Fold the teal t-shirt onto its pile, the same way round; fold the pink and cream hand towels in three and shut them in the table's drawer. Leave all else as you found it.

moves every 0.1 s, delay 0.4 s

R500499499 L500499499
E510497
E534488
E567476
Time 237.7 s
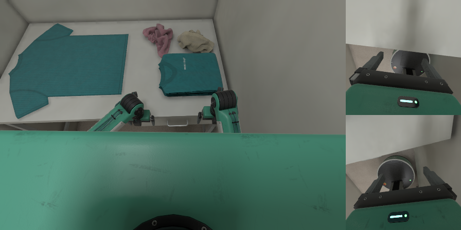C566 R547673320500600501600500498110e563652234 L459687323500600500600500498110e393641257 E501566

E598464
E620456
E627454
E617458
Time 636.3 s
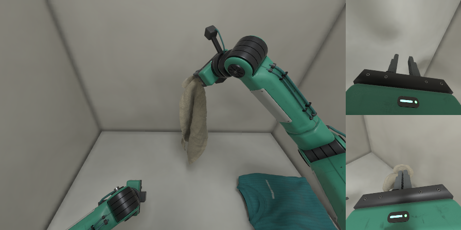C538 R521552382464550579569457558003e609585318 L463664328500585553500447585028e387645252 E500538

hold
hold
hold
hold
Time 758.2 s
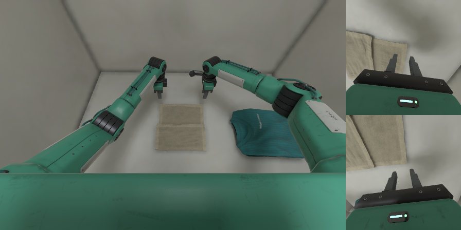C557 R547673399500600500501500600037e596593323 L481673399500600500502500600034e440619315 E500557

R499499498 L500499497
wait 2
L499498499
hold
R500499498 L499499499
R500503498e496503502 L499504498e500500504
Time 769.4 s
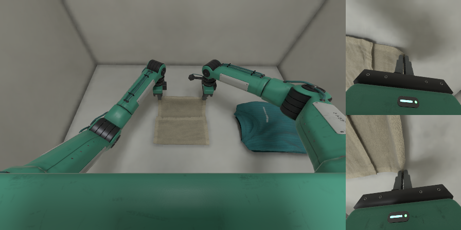C557 R546671391500600501501499600004e603592321 L480671392500600500501500600004e435624310 E500557

R498488469506500500500 L498488470506500500500
R498495469507500500500 L498495470507500500500
R498499469508500500500 L498500469508500500500
R498502467509500500500 L499502467508500500500
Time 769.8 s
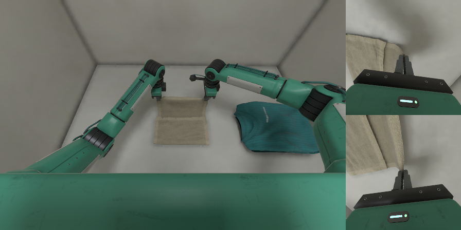C557 R546661381500600509501491600004e614588316 L480661382500600509501491600004e428630303 E500557

R498503467509500500500 L498503467509500500500e483512473
R498504469509500500500 L499504469509500500500
R498505472509500499500 L498506472509500500500
R498509474509500499500 L498508475509500500500
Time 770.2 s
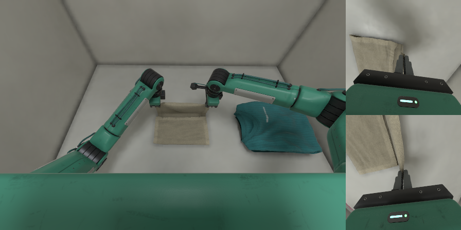C557 R545658368500598519501481598004e623588309 L480658369501598520501480598004e422637292 E500557

R498511478508500500500 L499510477508500500500
R498514480508500500500 L499513480508500500500
R499516481508500500500e502511490 L499516481508500500500e486504477
R499516482508500500500e501511491 L498517482508500500500
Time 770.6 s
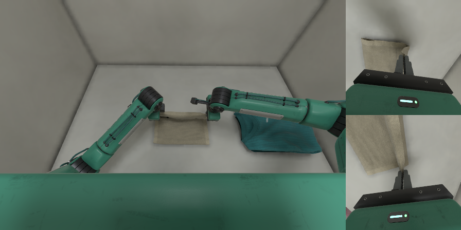C557 R544660355501595533501467594004e628591303 L479660356500594533501467594004e414643280 E500557

R499515483508500500500 L498516483507500500500
R499514482507500500500 L499514482506500500500
R499512482505500500500 L499513482506500500500
R499512482505500500500 L499513482505500500500
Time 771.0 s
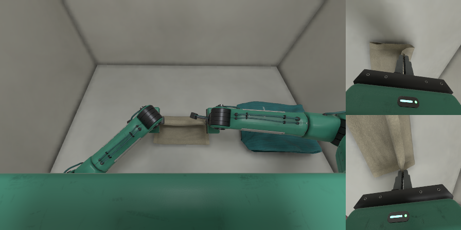C557 R544666346501590544501456590004e630596298 L479666347500590544501456590004e409646268 E500557

R499512483505500500500 L499512483505500500500
R499511484505500499500 L499510485505500500500
R499510485504500500500 L499510485505500500500e492498486
R499506491503500500500 L499506490e494498493
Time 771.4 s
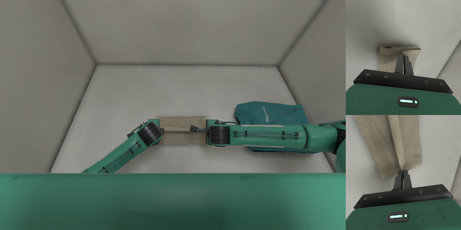C557 R543672339501585552501448585004e631601293 L478672340500585552501448585004e404647258 E500557

Le498499498
hold
R500499499
hold
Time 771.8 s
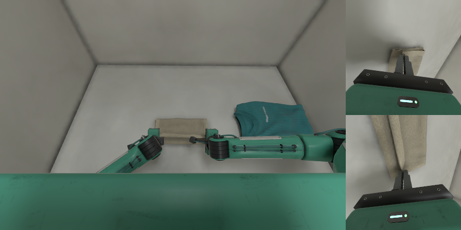C557 R543678332501581558501442581004e630606289 L478678333500581558501442581004e401647250 E500557

hold
hold
R500499499500500500510 L500499499500500500510
R500499499500500500506 L500499499500500500506
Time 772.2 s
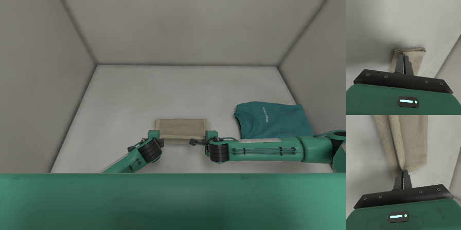C557 R543679332501581559501441581004e630607288 L478678332500581558501442581004e401647249 E500557

hold
L499499499
hold
hold
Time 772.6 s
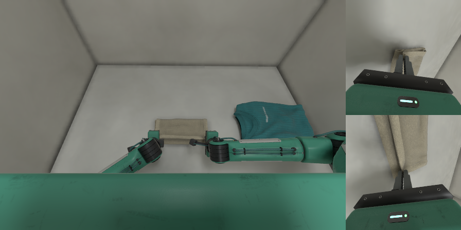C557 R543679331501581559501441581010e630607288 L478678332500581558501442581013e401647250 E500557

R499499499500500500509 L500499499500500499509
R499498498 L500499498
R499498498500500500510 L499498497500500500519
R500498497 L499498497
R500497495 L500497495
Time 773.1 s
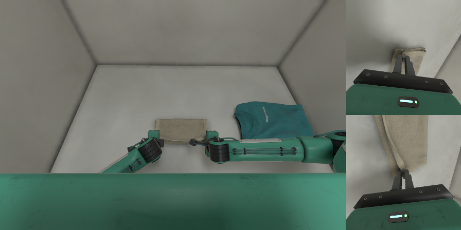C557 R543678331501581559501441581011e630607288 L478678332500581558501442581009e401647250 E500557

R500495493 L500496493
R499493490 L500494490
R499492487 L499491487
R499491487 L499490487
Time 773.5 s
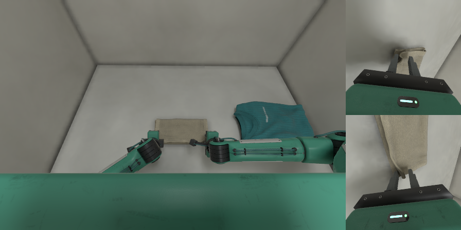C557 R543678331501581559501441581029e630607288 L478678331501581558501442581028e400647249 E500557

R500491489 L499491490
R499492494499504501503 L500493494499504501503
R500493499497510504500e497501504 L501493499498511503500e490495514
R499493503495515506500 L501493503496515504500e487493523
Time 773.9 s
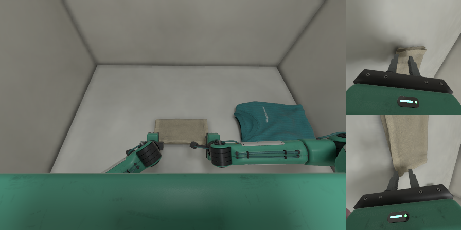C557 R543675326501581559501441581029e631607287 L478675327501581558501442581028e400647247 E500557

R498493506494517506500 L501493506495517504500e488492525
R497493507493516506503 L502493508495517504503e490491526
R497493509494516506500 L502493510496517504500
R497493511494517506500 L502493511496517504500
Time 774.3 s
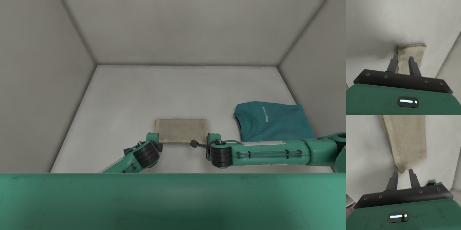C557 R543672325504583556512444582032e631607287 L478672326504582556511444582031e398646248 E500557

R496493511494517506500 L502493511495517505500
R496494512494516506504 L502494512495517505504
R497496512494516506500 L502496512496516504500
R498496510494516506500 L502496511496516504500e495488526
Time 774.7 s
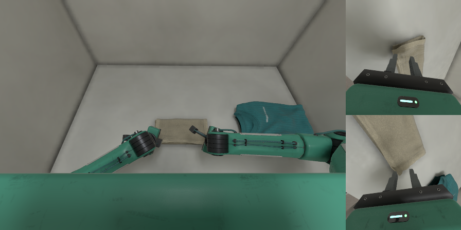C557 R542669329508588546537454581035e629608289 L479669329512587548536451579034e393642259 E500557

R498497508494516507500 L502497509495517504500
R498498507494516507505 L501499507495517504505
R499499507494516506500 L501500506496516504500
R499500506494516506504 L501500506496516504504
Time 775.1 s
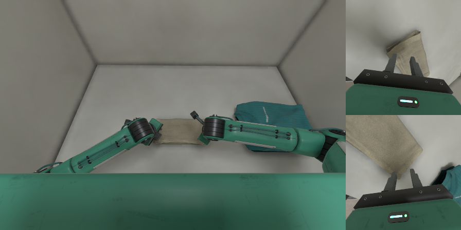C557 R541667334510593535561467572039e625610291 L480667335517591539558459570038e391638269 E500557

R499501505494517506500 L501500505495517505500
R500501504494517506504e497502501 L502500505495517505504
R500501504495516506500 L502501505496517504500
R499501505495516506503 L501501504496517504503
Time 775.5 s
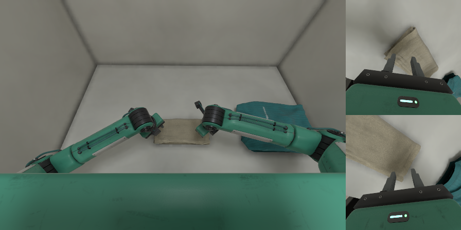C557 R540667337507597524579480558048e623612292 L481667338519594528577468556047e390633279 E500557

R498502504494516506500 L500501504495517504500
R499502504494516506504 L500502504495516505504
R499503504494516506500 L500503504496516505500e506490518
R499504503494516506504 L501504503496517504504e506490517
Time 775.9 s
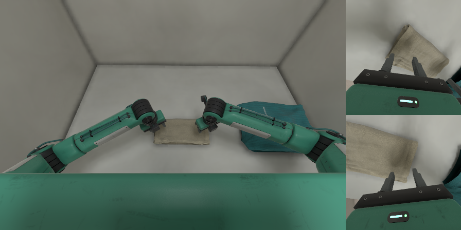C557 R540668340503599514593492537055e622613291 L482667341518597517590477536054e391629287 E500557

R498504503494516507500 L500504503495517504500e507491516
R499503502496513505500 L500503501496513503500
R500501500498506502500 L500501500
hold
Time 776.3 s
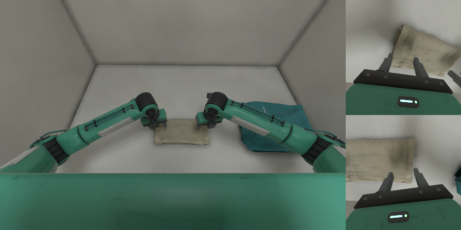C557 R540669342496600504599504513063e621616290 L482669343514599506598486513062e393625294 E500557

R499499499
hold
hold
hold
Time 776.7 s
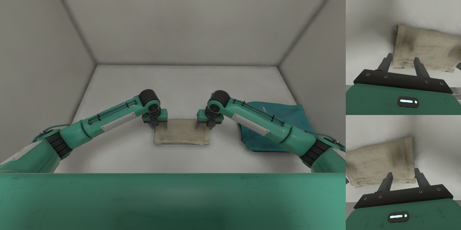C557 R539670343490599500599510498063e620618288 L482670344511599499599489499062e395623299 E500557

R500499500 L500500500
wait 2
R500500499 L500499499
hold
R501501499 L500501499
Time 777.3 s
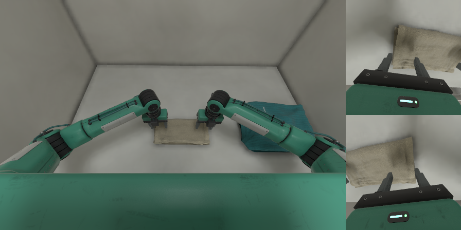C557 R539670343490599500599510498063e620618288 L482670344511599499599489499062e395623299 E500557

R502511499 L499511499
R504521498 L498521498
R504523498 L498523498
R502519499 L499519498
R501515498 L499515499
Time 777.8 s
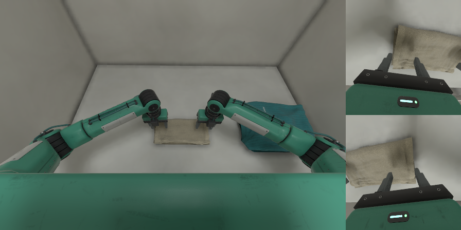C557 R540671343490599500599510498063e620618288 L482671344511599499599489499062e395623299 E500557

R500512498 L499512499
R499509499 L500509499
R499506499500500500495 L500506499500500500495
L500503499
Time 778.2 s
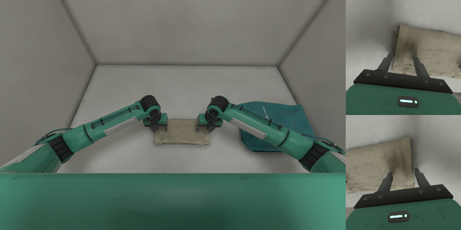C557 R541680343490599500599510498063e620620285 L482680344511599499599489499062e396625296 E500557

R500501499500500500490 L500502499500500500490
R499501499500500501490 L501501499500500499490
R499501499500500502492 L501501499500500498492
R497501499500500502500 L502501499500500498500
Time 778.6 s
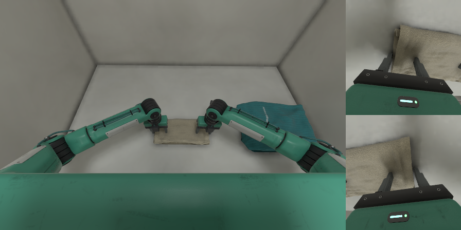C557 R541684343490599500599510499058e619621285 L482684344511599499599489499058e397626295 E500557

R497501499500501502491 L502501499500500498492
R496501499500500502500 L503500499500500498500
R498501499500500502492 L503501499500500498492
R497501499500500502500 L504501499500500497500
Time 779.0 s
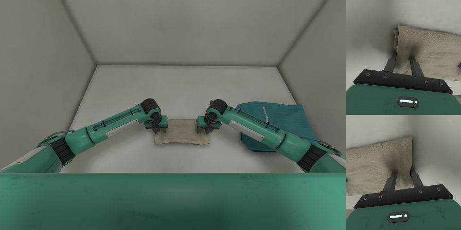C557 R540684343488599500599512499042e619622284 L483684344512599499599488499041e397627295 E500557

R497501499500500502490 L503500499500500498492
R496501499500500502500 L503500499500500498500
R498502499500500502491 L503501499500500498490
R498502499 L502501499
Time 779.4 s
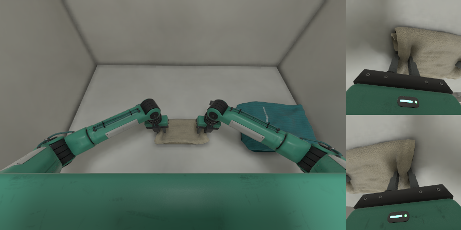C557 R538684343483599500599517498027e619622284 L485684344517599499599483499026e397627294 E500557

R499502499 L501501499
R499502499
R499502498500500499493 L501501499500500500493
R499502498
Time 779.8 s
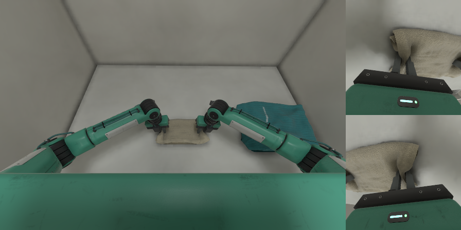C557 R537684343479598501598521499014e619622283 L486684344520598499598480499015e397628294 E500557

R499503498499500500494 L500501499500500500493
R500503498499500500494 L500501499500500500493
R500503498500500499494 L500501499500499500494
L500501499500499500494
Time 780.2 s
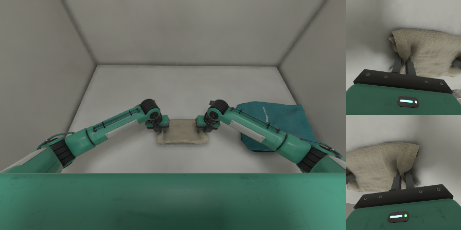C557 R537684343479598501598521499012e619623283 L486684344521598499598479499013e397628294 E500557

L500501499500500501494
hold
hold
hold
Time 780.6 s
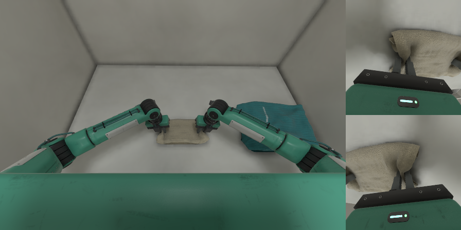C557 R536684343479598501598521499011e619623283 L487684344521598500598479499012e397628294 E500557

R501497498 L499496499
R501492498 L499491499
R501489498 L499488499
R500487499 L499487499
